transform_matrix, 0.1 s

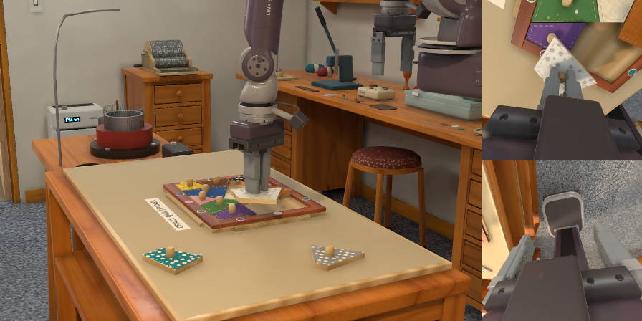R 349 -27 1103, 0 0 -100, 0 -100 0, 94. L 278 449 929, 0 0 -100, 6 -100 0, 13. Base. Camera -590 1209 1281, 74 -62 -26, -64 -77 0
right matrix: 1.000 0.000 -0.002 0.349 0.000 -1.000 -0.002 -0.027 -0.002 0.002 -1.000 1.103; gripper: 0.094
left matrix: 0.998 0.064 -0.001 0.278 0.064 -0.998 0.001 0.449 -0.001 -0.001 -1.000 0.929; gripper: 0.013
base: 0.000 0.000 0.000

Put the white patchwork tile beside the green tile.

right matrix: 1.000 0.000 -0.002 0.349 0.000 -1.000 -0.001 -0.027 -0.002 0.001 -1.000 1.103
left matrix: 0.967 -0.256 -0.001 0.290 -0.256 -0.967 0.001 0.433 -0.002 0.000 -1.000 0.929; gripper: 0.000
